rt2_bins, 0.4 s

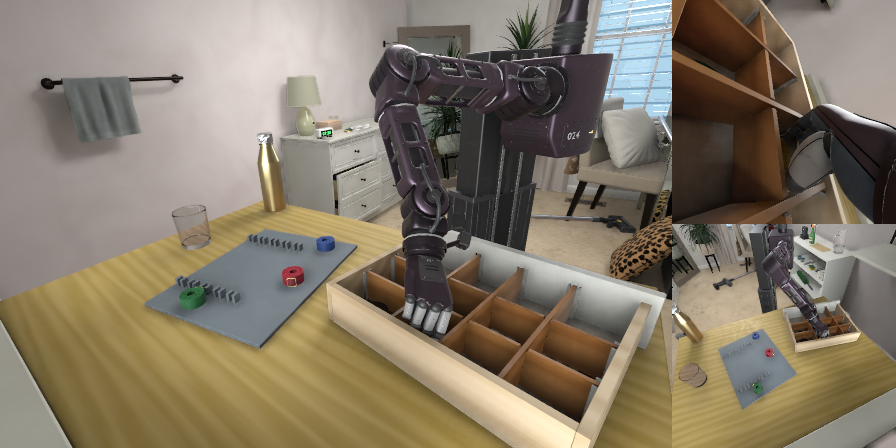R 317 -600 36, 1 -26 -97, 93 -35 11, 27, tips 12 12 104, 12 65 105, 5 38 53, -8 36 47, -18 35 42. Base. Camera 631 -861 391, -85 36 -39, 41 91 -7

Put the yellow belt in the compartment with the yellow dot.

0 128 128 128 128 128 128 150 128 121 128 128 134 128 128 128 128 128 128 128 128 128 128 128 128 128
